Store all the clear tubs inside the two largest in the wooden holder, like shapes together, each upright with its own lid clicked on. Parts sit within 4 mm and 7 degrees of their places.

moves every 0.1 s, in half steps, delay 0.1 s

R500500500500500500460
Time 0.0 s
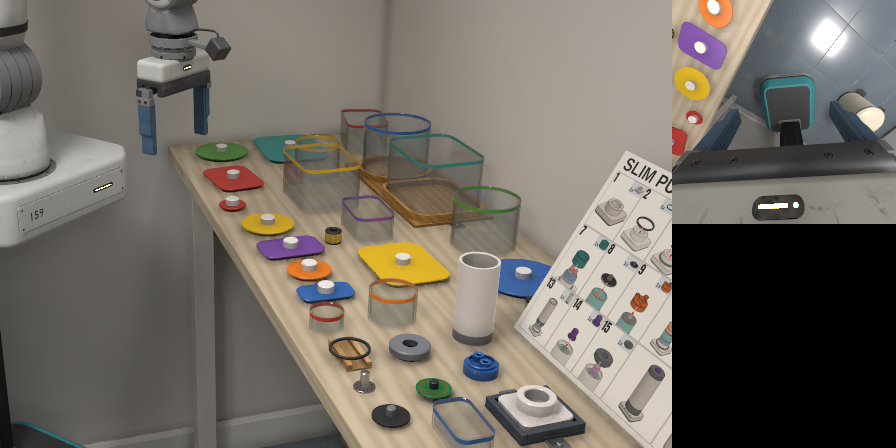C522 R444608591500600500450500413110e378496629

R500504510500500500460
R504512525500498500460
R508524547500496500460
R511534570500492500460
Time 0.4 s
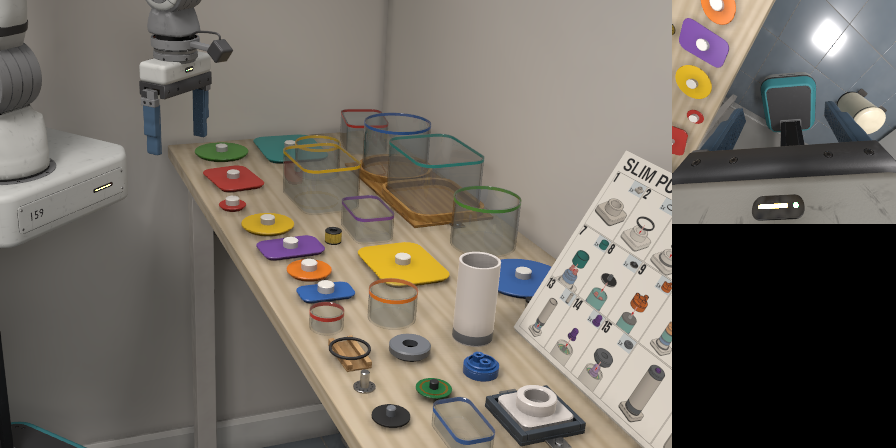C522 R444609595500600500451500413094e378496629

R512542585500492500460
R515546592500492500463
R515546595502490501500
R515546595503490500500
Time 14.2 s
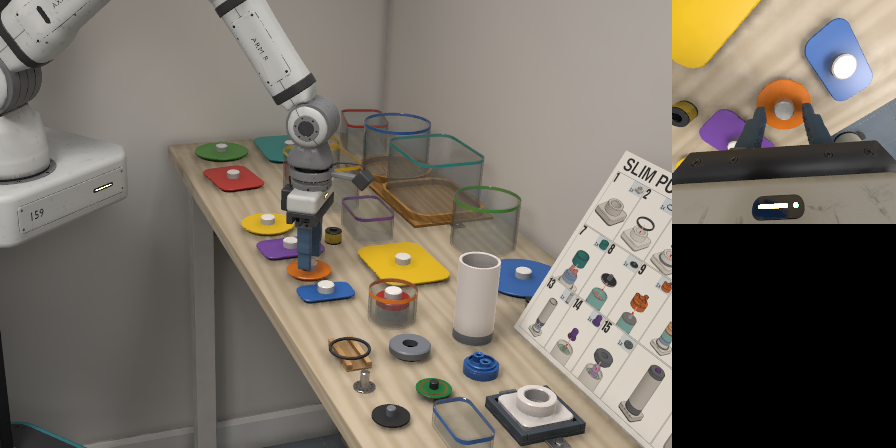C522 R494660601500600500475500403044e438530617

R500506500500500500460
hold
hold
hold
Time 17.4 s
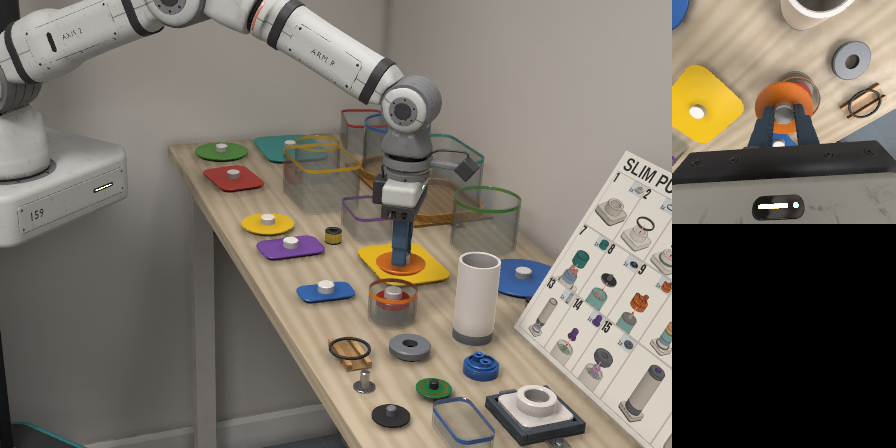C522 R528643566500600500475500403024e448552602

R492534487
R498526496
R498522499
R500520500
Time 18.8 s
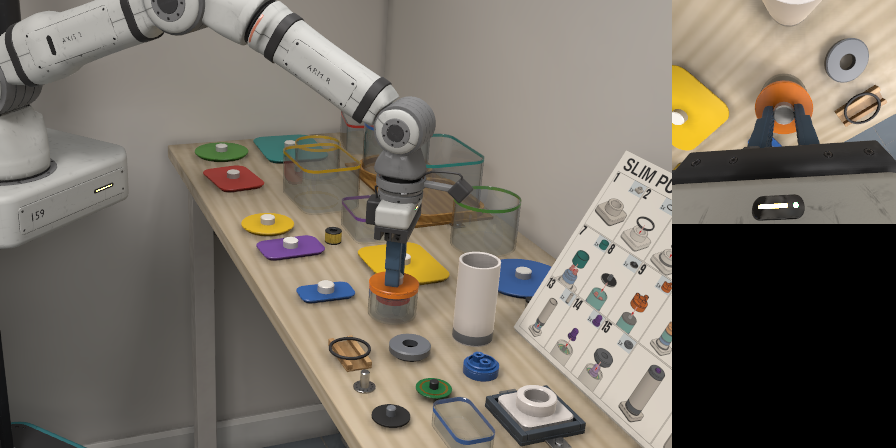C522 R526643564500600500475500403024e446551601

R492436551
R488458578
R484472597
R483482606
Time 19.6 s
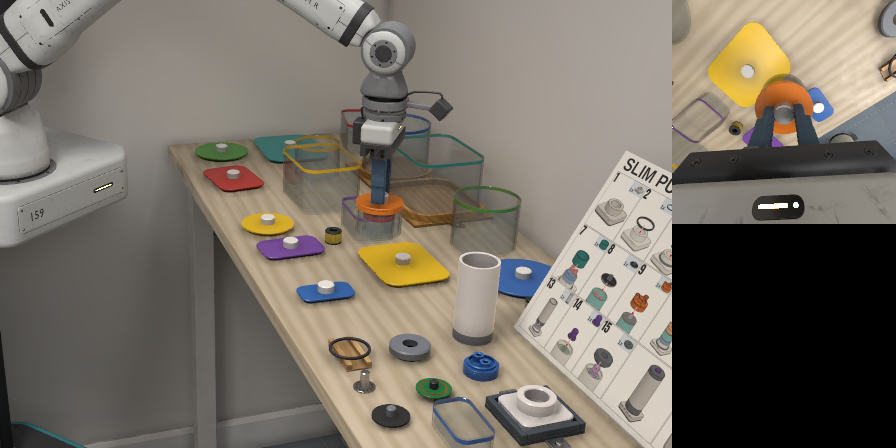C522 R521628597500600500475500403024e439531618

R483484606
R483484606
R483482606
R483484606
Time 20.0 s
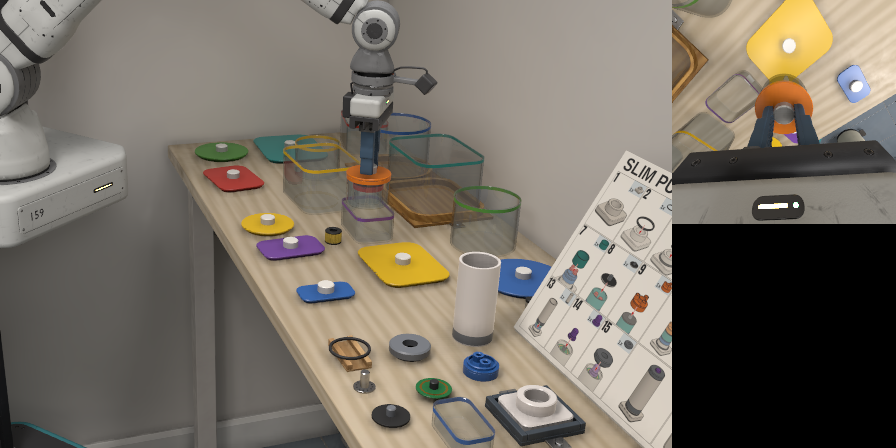C522 R517625620500600500475500403024e435525630

R483484606
R483484606
R481484605
R481484605
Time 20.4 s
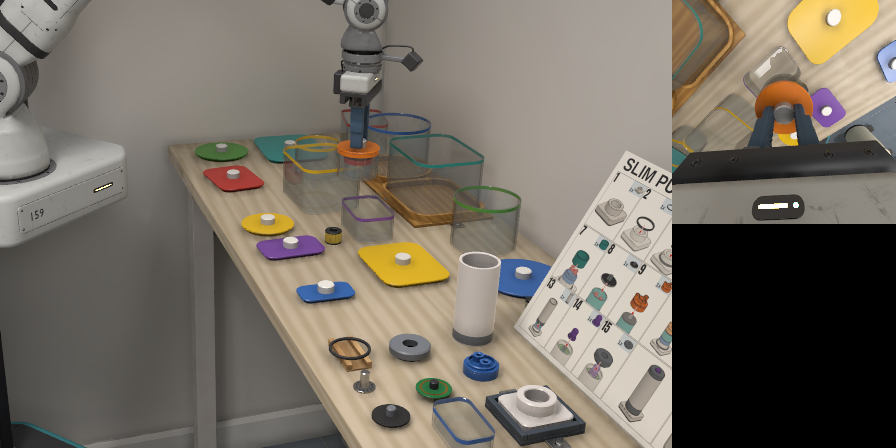C522 R514621644500600500475500403024e431521640

R483484606
R483484601
R485486593500500500500
R488490568
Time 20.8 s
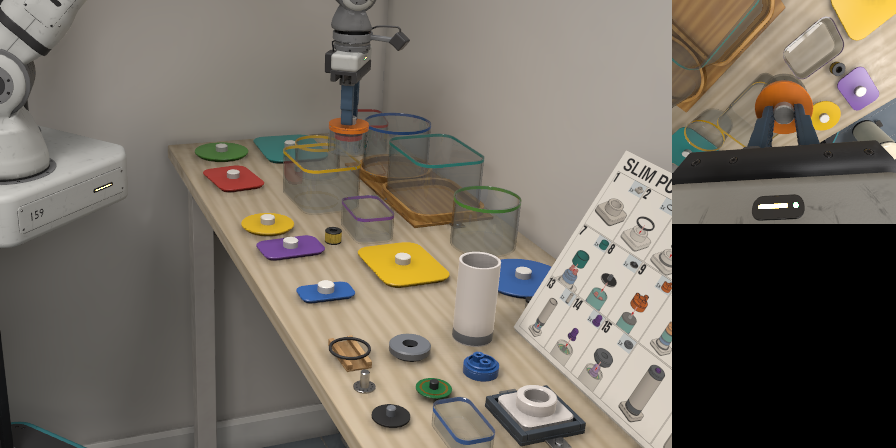C522 R510618666500600500475500403024e428519650

R493494544
R496496522
hold
hold
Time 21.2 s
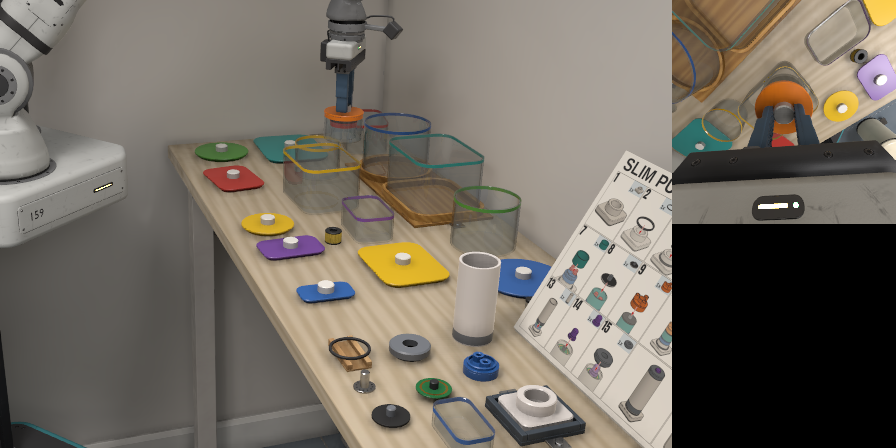C522 R508617677500600500475500403024e427520655

hold
B500500497
B501500489
B502500475
R501500498 B503500459
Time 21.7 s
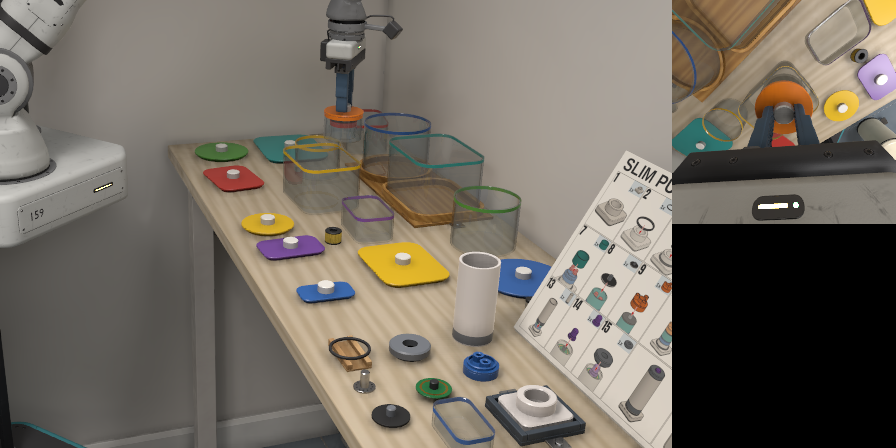C522 R508617677500600500474500403024e427520654

R501500496 B504500444
B505499431
R502500497 B505499417
R501500496 B504498405
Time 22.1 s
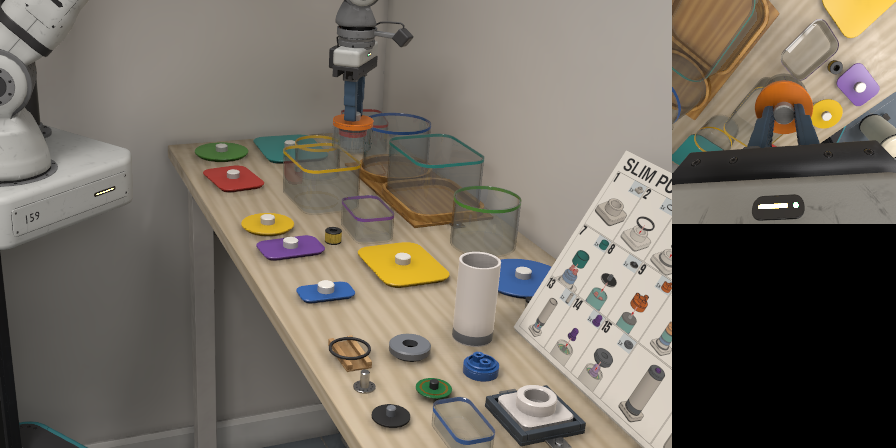C522 R513616660500600500465500406024e430519646

B505496397
R498498499 B506495392
B506494391
B505494390
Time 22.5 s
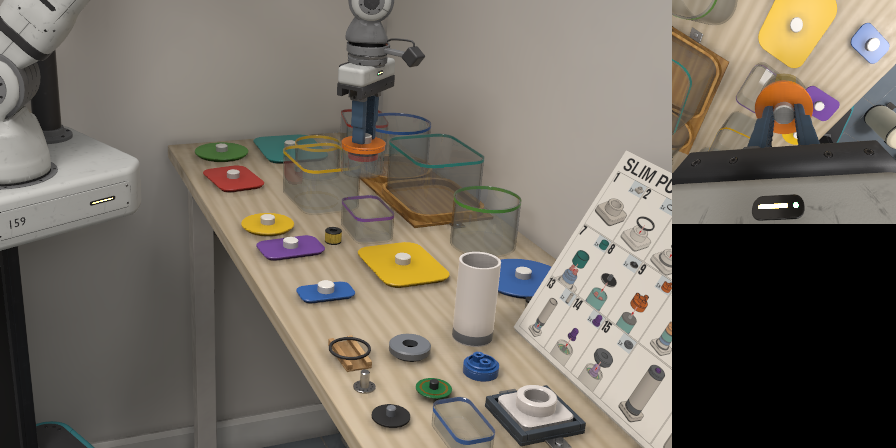C522 R516616625500600500447500416024e432519629

R500500503500502500500 B506491395
B507488406
B504489417
R501500508 B502487427
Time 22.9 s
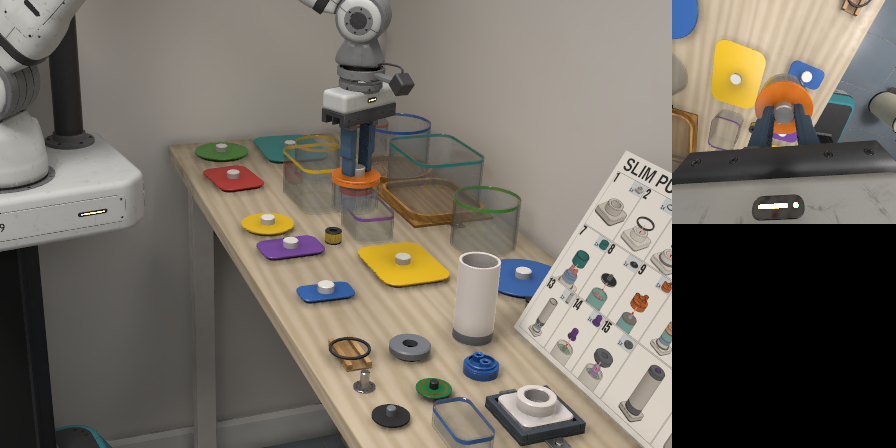C522 R509617580500600500426501433024e429520605

B502483448
R498498499500498500500 B500482460
B499482470
B499480485
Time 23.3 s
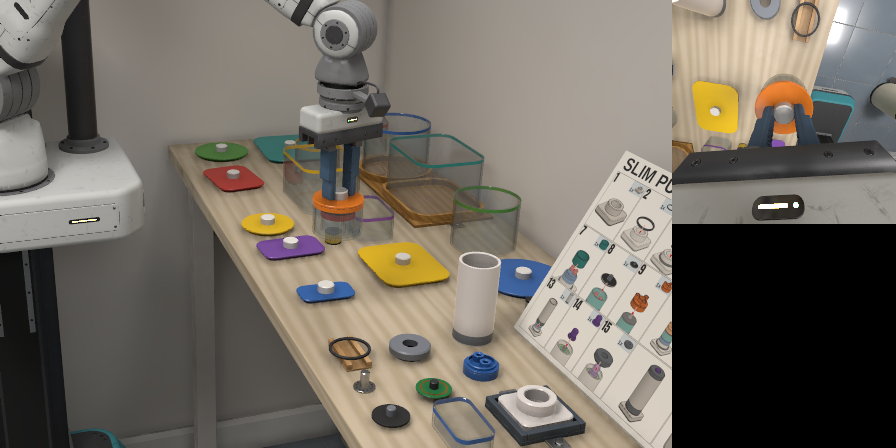C522 R504617564500600500419500441024e427520599

R500500500 B500480497
R500500503 B503480508
B506480521
R500500500 B507480538
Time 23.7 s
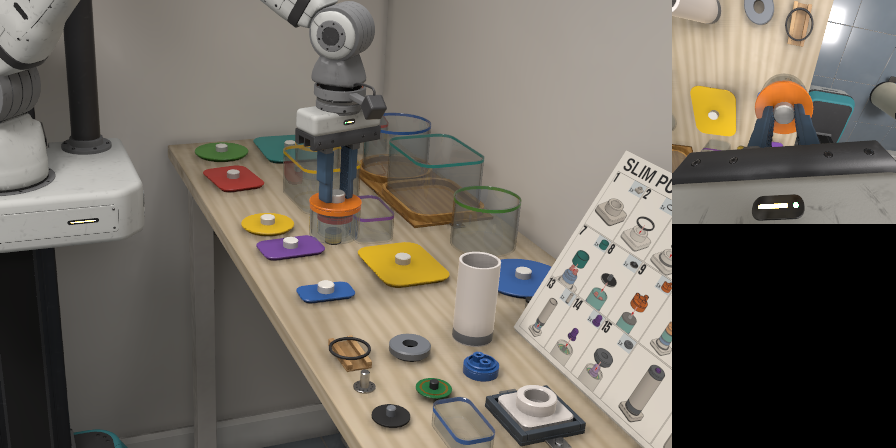C522 R504617562500600500418500442024e427520597

R502498501 B509480557
R501498508 B511481571
B513483585
R502500501 B515484600
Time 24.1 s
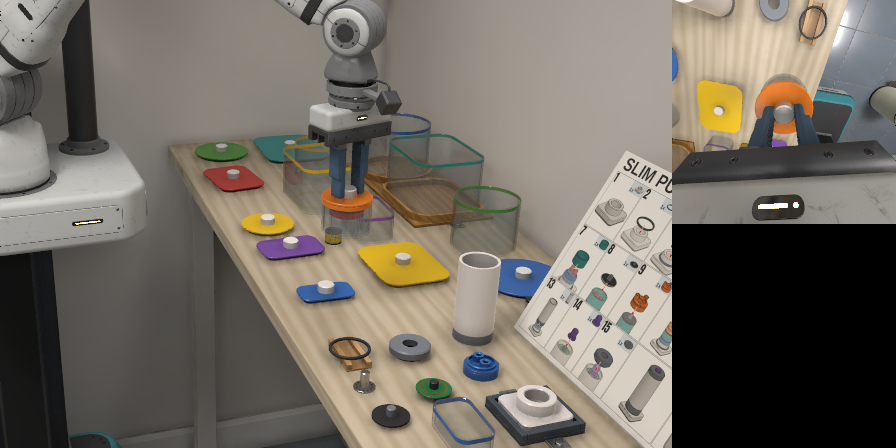C522 R509616568500600500422500438024e430520598

B517485613
R500498503500498500500 B519487625
R500500503 B521489633
B521491641
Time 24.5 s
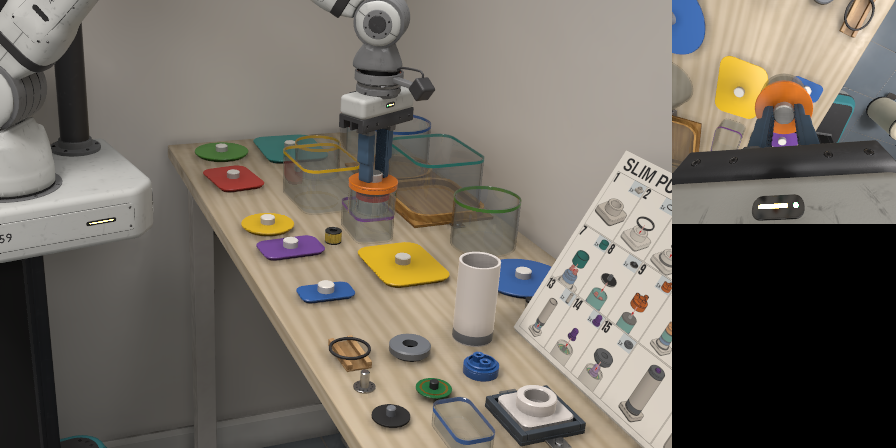C522 R521616590500600500435500424024e439520606

R499498502 B521494647
B521497649
B522501648
R502502501 B521502647
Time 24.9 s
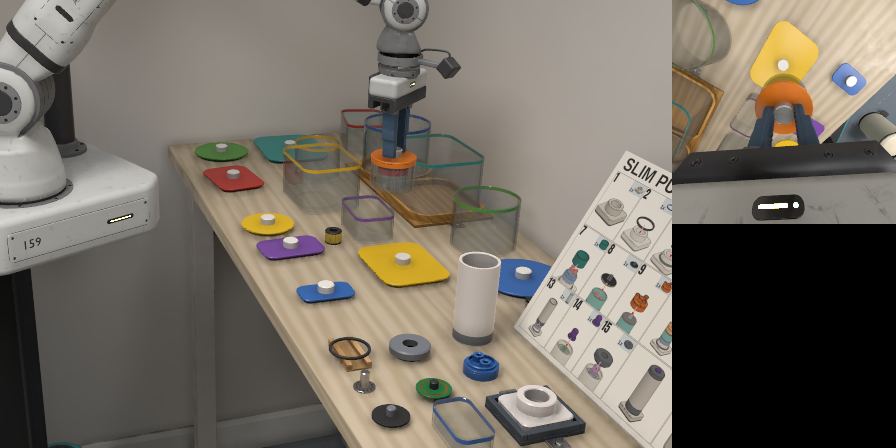C522 R528616617500600500453500412024e444520615

B522506641
B526512626
B527514610
R511510498 B518505586
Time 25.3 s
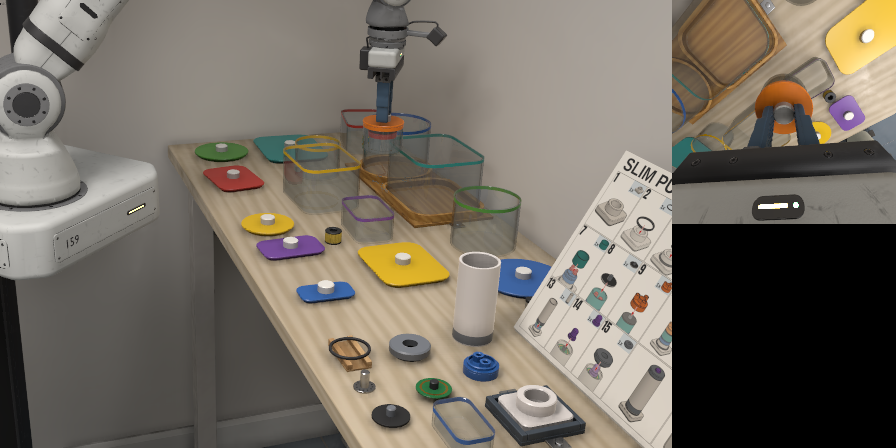C522 R528617670500600500487500401024e451520637

R488486486 B514507582
B514514562
B511515551
R501502496 B509512547
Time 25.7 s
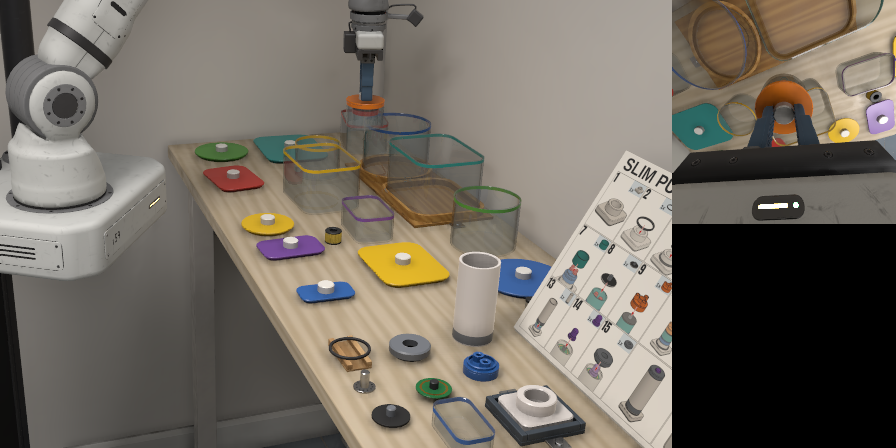C522 R520616695501600500508500400024e450519647

R489486492 B510516538
R504502501500502500500 B509518527
R508508503 B506517520
B504517514
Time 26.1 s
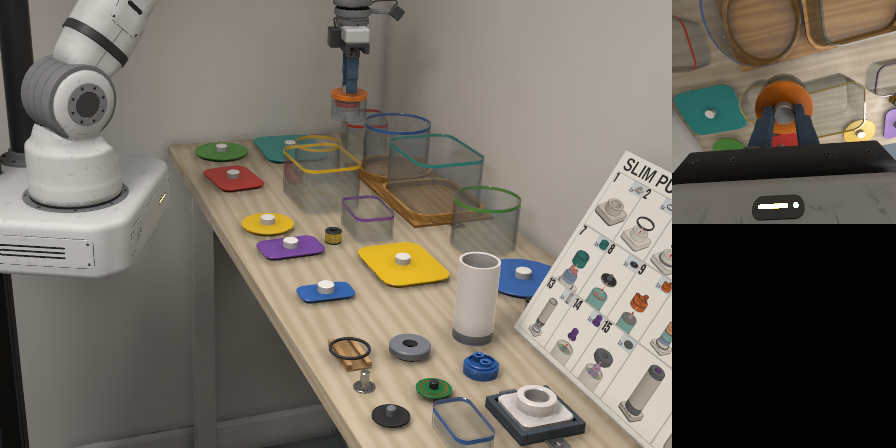C522 R512617711500600500521500402024e449520654

B502518507
R503504502
hold
hold
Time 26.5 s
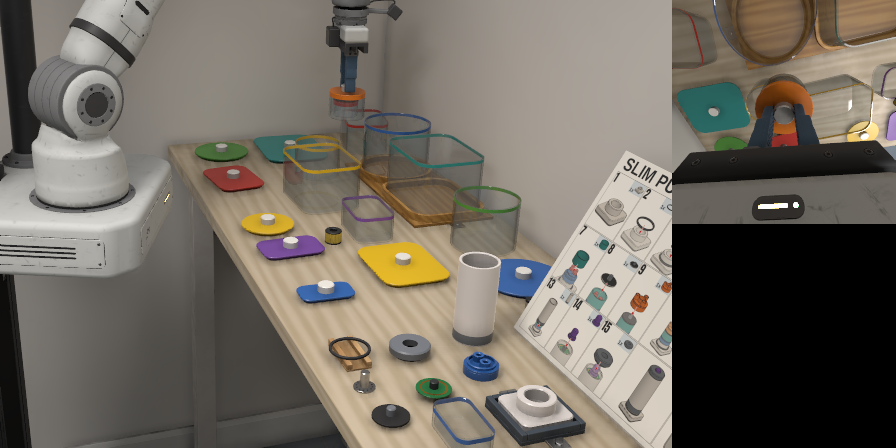C522 R511617714500600500523500403024e450520655

hold
hold
hold
hold
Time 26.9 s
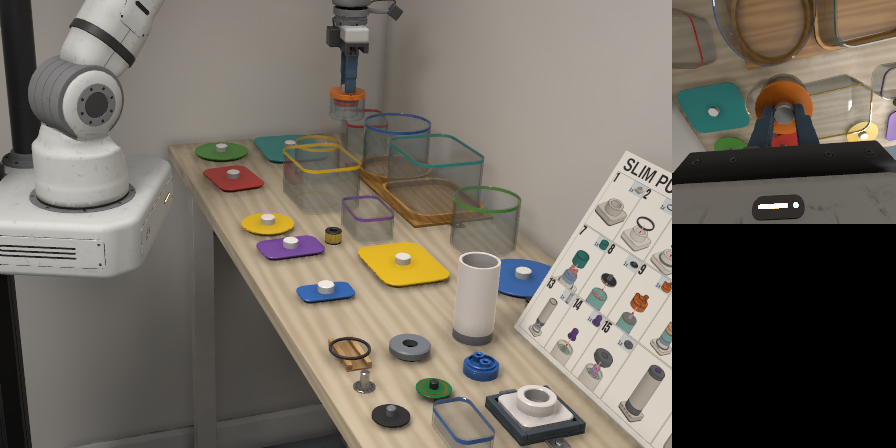C522 R511617713500600500523500403024e450520655

hold
R497492500 B500500500
R496486502
R496486502
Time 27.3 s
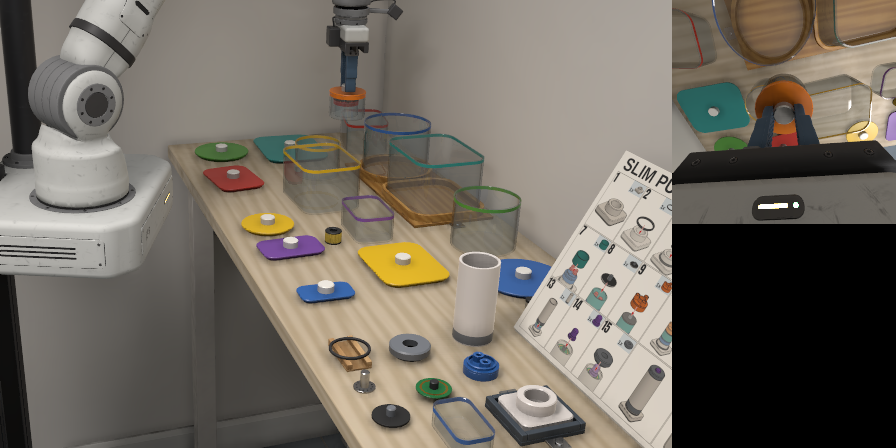C522 R511616713500600500523500403024e451519655

R492486504
R493490503
hold
hold
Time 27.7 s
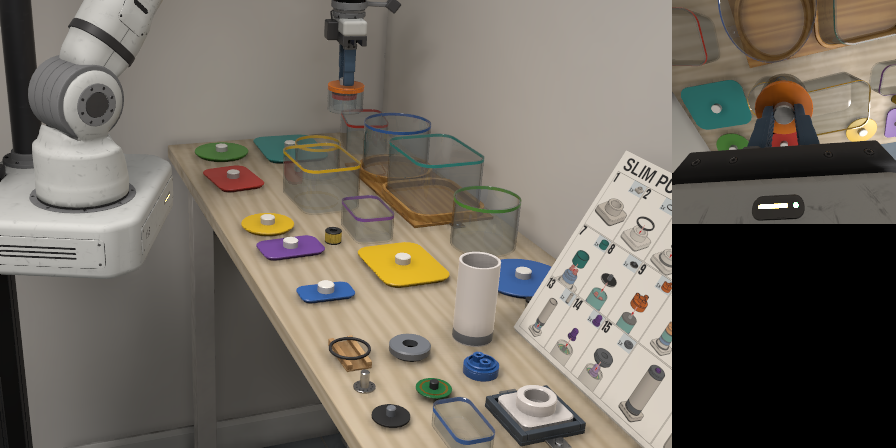C522 R510614714500600500523500403024e449519655

hold
hold
hold
R488510506
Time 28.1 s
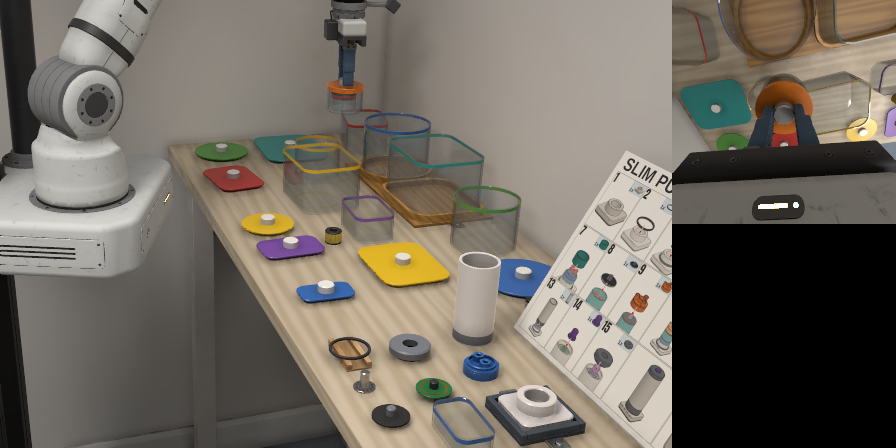C522 R510614714500600500523500403024e449519655

R475522514
R462534522
R456544527
R458550524
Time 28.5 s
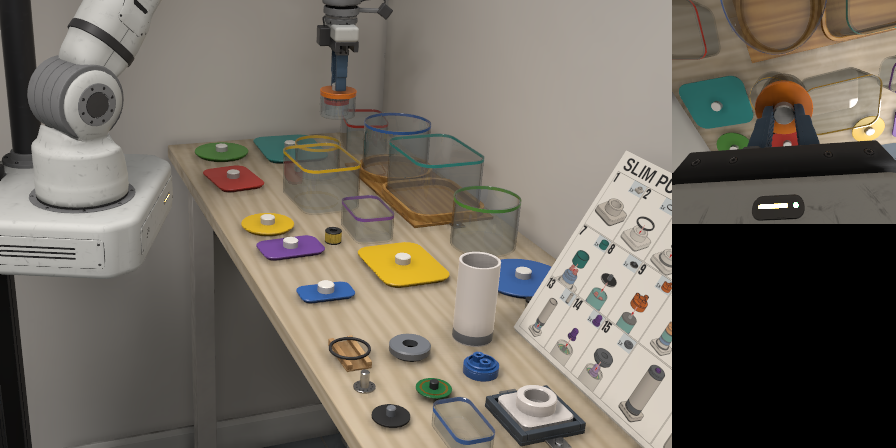C522 R505618717500600500523500403024e448519657

R466550520
R477548511
R485548507
R493550503
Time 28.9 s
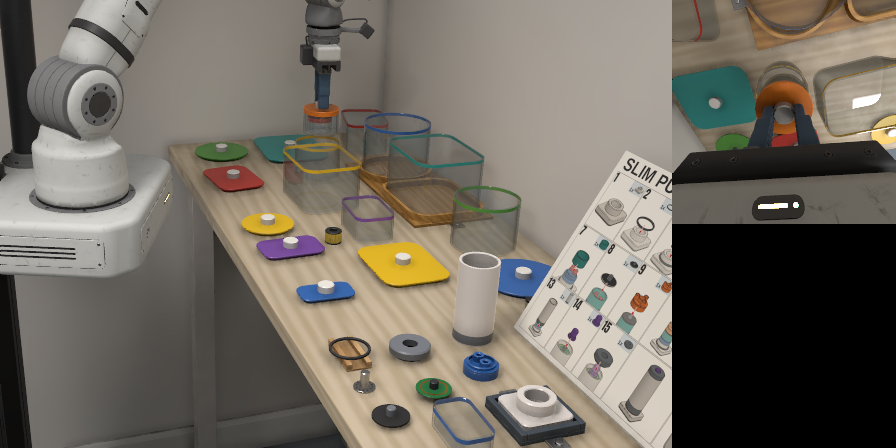C522 R498629721500600500523500403024e447522661

R499550502
R500550500
R500548500
R500542500
